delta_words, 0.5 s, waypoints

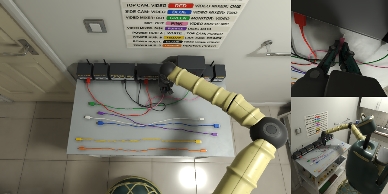R 110 1074 432, 0 100 1, 100 0 -1, 11. Base. Camera 1119, 0 94 33, 100 0 0

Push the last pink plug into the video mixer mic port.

R left 4 down 1 away 12 close 11 B500500500
